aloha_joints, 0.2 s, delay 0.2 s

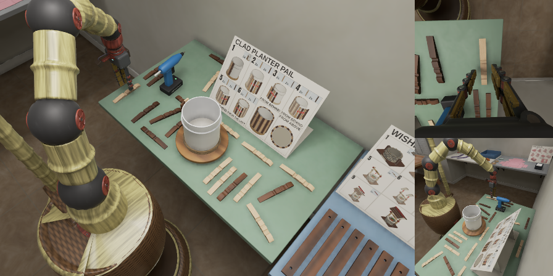R joints -45 16 29 88 0 46 45, 439 415 56, 0 0 -100, -1 100 0, 40. Torso joints 124. Base. Camera 23 -472 1001, 40 38 -83, 69 -72 0
[-0.792, 0.285, 0.514, 1.542, 0.000, 0.799, 0.777, 0.31, 0.124, 0.000, 0.000, 0.000]

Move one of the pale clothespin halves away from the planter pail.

[-0.791, 0.301, 0.522, 1.536, 0.001, 0.784, 0.774, 0.23, 0.124, 0.000, 0.000, 0.000]
